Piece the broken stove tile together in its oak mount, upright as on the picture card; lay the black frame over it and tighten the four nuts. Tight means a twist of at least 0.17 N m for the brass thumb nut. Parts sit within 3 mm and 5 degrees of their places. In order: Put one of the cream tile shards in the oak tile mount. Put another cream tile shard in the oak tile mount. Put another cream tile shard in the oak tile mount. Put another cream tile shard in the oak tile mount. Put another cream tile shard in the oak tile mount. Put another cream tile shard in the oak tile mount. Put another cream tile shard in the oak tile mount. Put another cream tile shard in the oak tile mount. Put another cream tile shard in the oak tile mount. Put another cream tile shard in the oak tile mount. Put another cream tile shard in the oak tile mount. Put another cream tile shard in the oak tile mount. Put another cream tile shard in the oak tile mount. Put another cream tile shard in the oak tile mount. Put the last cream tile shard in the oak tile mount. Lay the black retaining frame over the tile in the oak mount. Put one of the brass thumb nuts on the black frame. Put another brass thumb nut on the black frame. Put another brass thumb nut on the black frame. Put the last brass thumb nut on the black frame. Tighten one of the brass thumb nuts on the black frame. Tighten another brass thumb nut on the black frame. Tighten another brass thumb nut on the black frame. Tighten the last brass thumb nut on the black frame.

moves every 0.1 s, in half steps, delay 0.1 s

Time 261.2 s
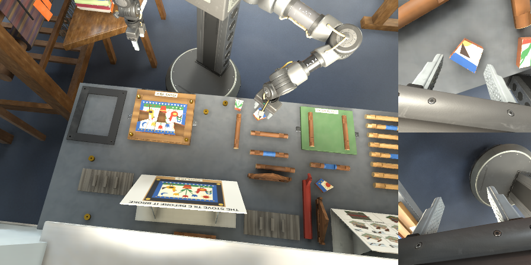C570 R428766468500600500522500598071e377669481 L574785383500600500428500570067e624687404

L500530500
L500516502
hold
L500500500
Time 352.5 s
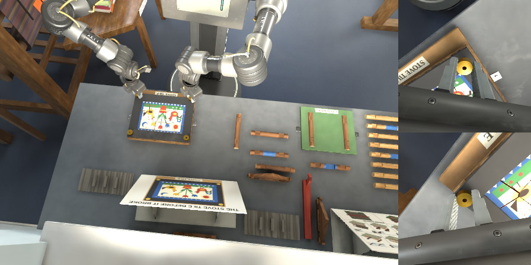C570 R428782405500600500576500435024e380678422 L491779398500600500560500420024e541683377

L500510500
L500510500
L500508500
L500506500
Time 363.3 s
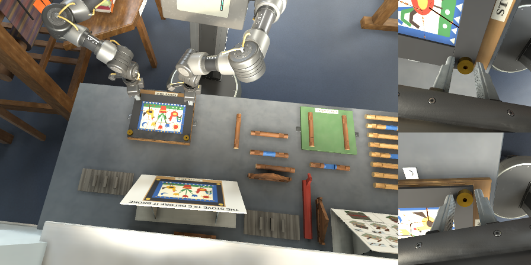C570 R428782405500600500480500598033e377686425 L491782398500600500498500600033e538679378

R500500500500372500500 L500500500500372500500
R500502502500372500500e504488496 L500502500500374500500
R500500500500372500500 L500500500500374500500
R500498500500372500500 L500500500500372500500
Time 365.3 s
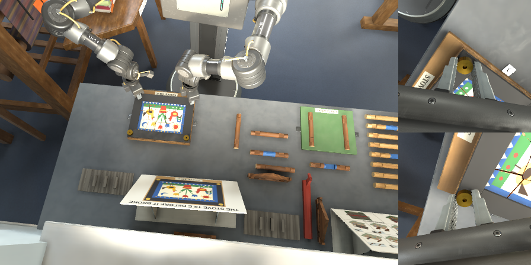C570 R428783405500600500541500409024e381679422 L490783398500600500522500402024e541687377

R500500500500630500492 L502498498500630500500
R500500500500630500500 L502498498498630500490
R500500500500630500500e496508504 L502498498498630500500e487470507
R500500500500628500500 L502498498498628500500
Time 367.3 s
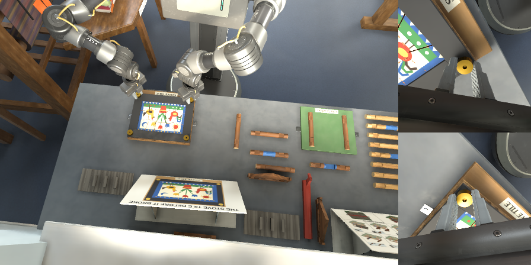C570 R428783405500600500575500566024e377688425 L491783398500600500587500549024e534672380

R500500500500630500500e500504500 L500498500500628500500
R500500500500602500500 L500498500500602500500
R500498500500556500500 L500498500500556500500
hold
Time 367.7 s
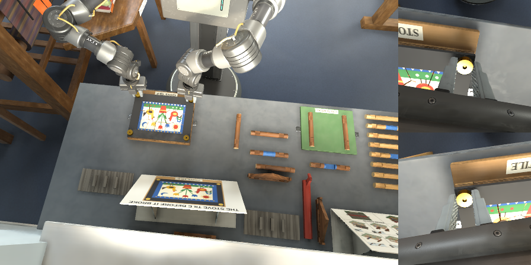C570 R428783405500600500600500495024e377690425 L491783398500600500597500475024e532670382

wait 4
L502496500
R502496500
hold
hold
R502496500500450500515 L502496500500452500514
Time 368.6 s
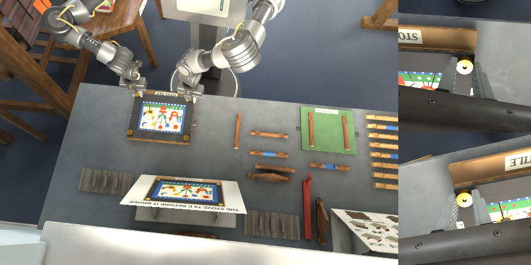C570 R428783405500600500600500492024e377690425 L491783398500600500596500472024e532670382

R502496500500402500509 L502496500500402500509
R500496500500374500500e504488496 L500496502500374500500
R500500500500372500500 L500496502500372500500
R500500500500372500500 L500500502500372500500
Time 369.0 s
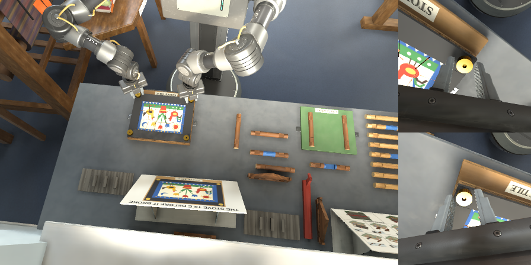C570 R428782405500600500585500553033e377689425 L491782398500600500594500535033e534673380

R500502502500372500500e502490496 L500502500500372500500
R500500502500372500500 L500502500500372500500
R500498500500370500500 L500500500500370500500
R500498500500372500500 L500498500500372500500e513520493
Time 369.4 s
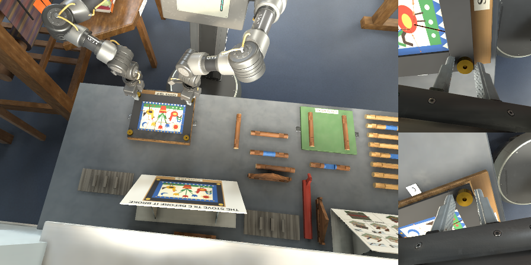C570 R428782405500600500513500599033e377687425 L491782398500600500533500594033e538679378

R500500500500370500500 L500500500500370500500
R500500500500370500500e507486495 L500500502500370500500
R500500500500370500500 L500500500500370500500
R500500500500372500500 L500500500500372500500
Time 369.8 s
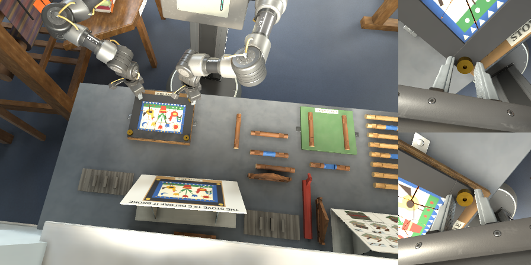C570 R428782405500600500431500572033e378685424 L491782398500600500447499585033e540684377

R502500500500372500500 L500500500500372500500
R500498500500372500500e504488496 L500500500500374500500e498508498
R500500500500372500500 L500500500500374500500e494494499
R500500502500374500500 L500500502500372498500
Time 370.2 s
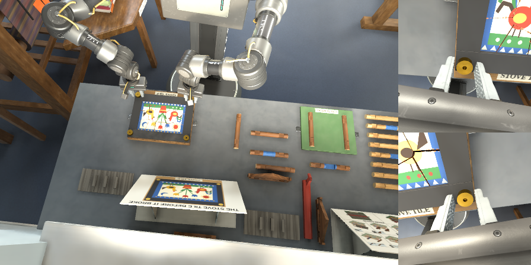C570 R428782405500600500400500493033e378683424 L491782398499600500401499514033e542688376

R500500500500372500500 L500498502500370500500e494496499
R500498500500370500500 L500500500500370500500e496498500
R500498500500372500500 L502500500500372500500
R500500502500372500500e504488496 L500500500500372500500e502496500
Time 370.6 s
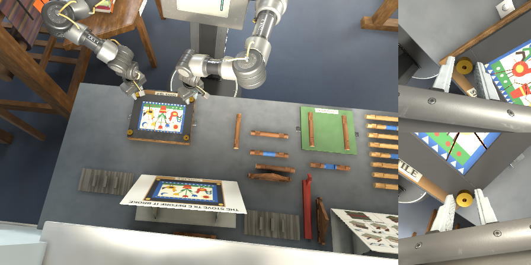C570 R428782405500600500442500418033e379681423 L491782398500600500427500432033e541687377

R500500500500372500500 L500500500500372500500
R502500500500370500500 L500500500500372500500e502500500
R500500500502370500500 L500500502502370500500e500496500
R500498500502370500500 L500498500500370500500
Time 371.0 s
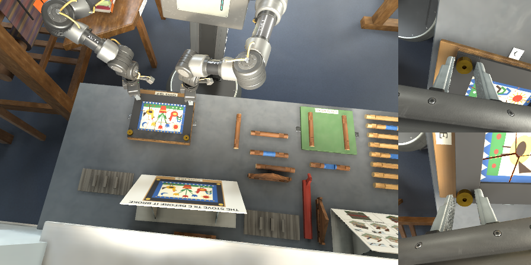C570 R428782405500600500526500403033e380680422 L491783398500600500506500400033e541688377

R500498498500388500485 L500498500500388500484e500506500
R500500500500470500500 L500500500500468500500
R500500500500562500500 L502500500500560500500
R500500500500614500500e496508504 L502502500500616500500
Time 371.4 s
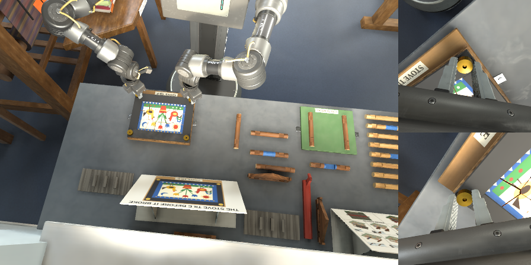C570 R428782405500600500567500426024e381678422 L491782398500600500551500414024e541688377

R500500500500628500500 L502500500500630500500e492470501
R500500500500630500491 L502500500500630500492
R500500500500630500500 L502500500500630500500
R500500500500630500500e493510505 L502500498498630500500
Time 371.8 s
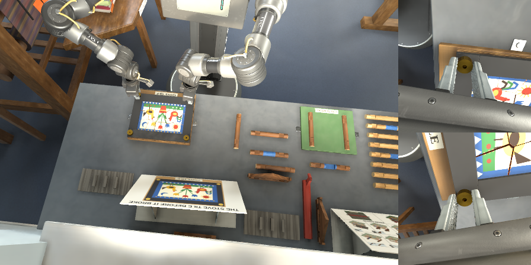C570 R428782405500600500487500401024e380680422 L491782398499600500468500405024e540683377

R500500500500628500500 L502500498498628500500e483468508
R500500500500628500500 L502500498498628500500
R500500500500630500500 L502500498498630500500
R502500500500630502500e496508502 L500500498498630500500
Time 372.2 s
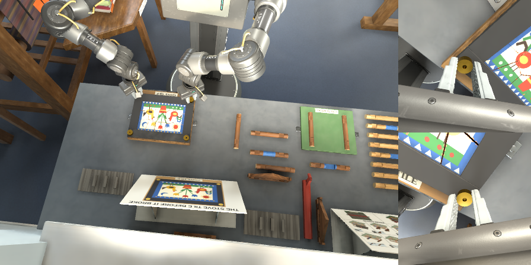C570 R428782405500600500415500447024e379682423 L491782398499600500406500465024e537678378

R502500500500628502500 L500500498498628500500
R502500500500628500500 L500500498498628500500e481470512
R502500500500628500500 L500500498498628500500
R502500500500628500500e498506502 L500500498498630500500e494492503
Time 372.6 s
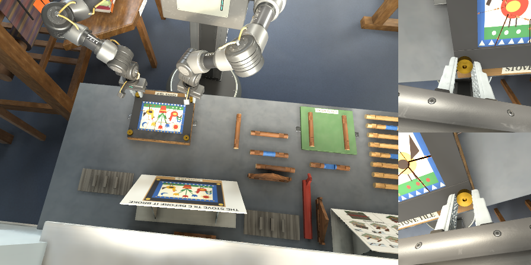C570 R428782405500600500405500532024e378684424 L491782398500600500414500550024e535673380

R502500500500628500500 L500500498500628500500
R502500500500630500500 L500500498500628500500e502506498
R502500500500630500500 L500500498500628500500
R502500500500628500500e498506502 L500500498500628500500e500498500
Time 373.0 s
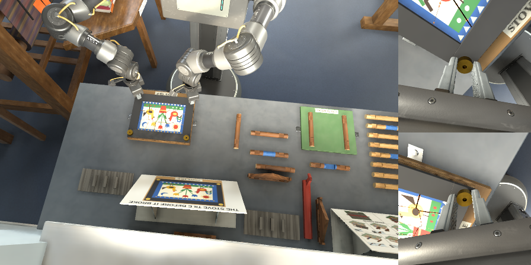C570 R427782405500600500465500594024e378686424 L491782398500600500484500599024e534672381

R502500500500628500500 L500500500500630500500e500500500
R502500500500630500500 L500500500500630502500
R502500500500628500500 L500500500500628502500e504500498
R502500500498628500500 L500500500498628500500
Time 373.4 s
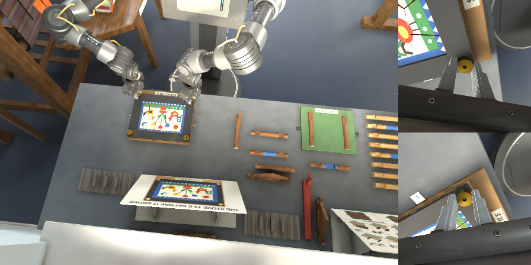C570 R427782405499600500550500587024e377687425 L491782398500600500566500575024e533672381

R502500500498628500500e496506504 L500500500498628500500e504506496
R502500500498628500500 L500500500500628500500
R502500500500622500500 L500500500500622500500
R502500500500580498500 L500500500500582500500
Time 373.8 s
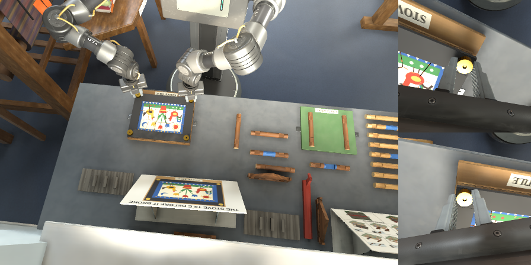C570 R428782405499600500598501518024e377689425 L491782398500600500600500497024e534672381

R502500500500536498500
hold
hold
hold
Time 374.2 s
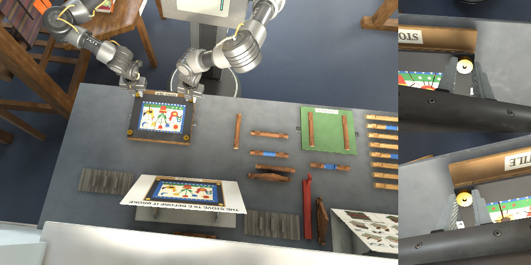C570 R428782405500600500600500492024e376690426 L491782398500600500596500472024e532670381

hold
hold
L500502500
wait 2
R502500500500452500514e500490498 L500502500500452500515
R502500500500404500509 L500502500500404500509
R502500498500376500500 L500502500500376500500
R500500498500372500500 L502502498500372500500
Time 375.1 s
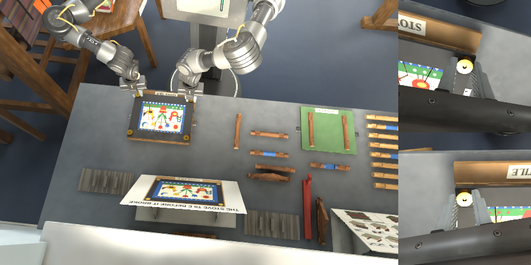C570 R428782405500600500598500521028e377689425 L491783398500600500600500502031e534672381

R498500500500372500500e502488498 L500500500500372500500
R498500502500374500500 L500500500500374500500
R500500500500374500500 L500500502500374500500
R502500500500374500500e505490494 L502500500500374500500
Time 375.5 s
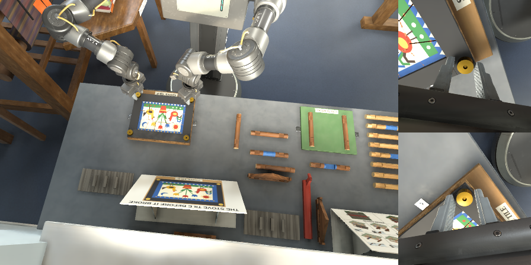C570 R428783405500600500546500589033e377688425 L491783398500600500563500578033e537678379

R500500500500374500500 L500500500500372500500
R500500500500376500500 L500500500500372500500
R500500500500376500500 L500500502500374500500e508522497
R500498500500374500500 L500500500500374500500
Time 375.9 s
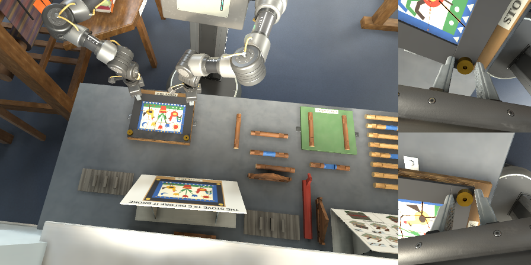C570 R428783405500600500463500593033e378686424 L491783398500600500480500598033e540684377

R500500500500372500500e507486495 L500500500500372500500
R500500500500374500500 L500500500500372500500
R500500500500374500500 L500500500500374500500e498502500
R500500502500376500500 L502502502500374500500
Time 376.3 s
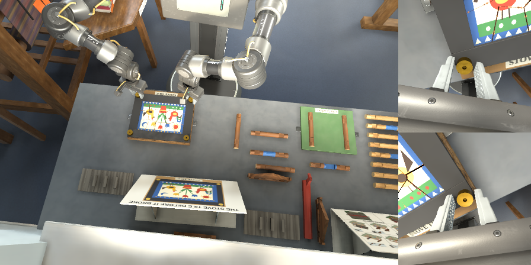C570 R428783405500600500405500531033e378684424 L491783398500600500412500548033e541688377

R500498502500376500500 L500500502500374500500e500498500
R500500500500374500500 L500500502500372500500e494494499
R500500500500372500500e504486496 L500498498500374500500
R500500500500374498500 L500498500500374500500e500504500
